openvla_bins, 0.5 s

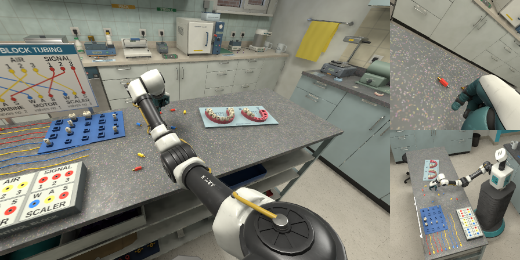R -179 -94 757, -2 77 64, -7 -64 77, 20, tips 15 22 124, 15 71 126, 6 44 74, -10 40 66, -22 39 60. Base. Head -46 35. Camera 1385, 7 -77 -63

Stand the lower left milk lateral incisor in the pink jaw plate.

41 151 97 130 102 101 51 128 128 128 128 128 128 128 128 128 128 128 128 128 128 128 128 128 128 128 128
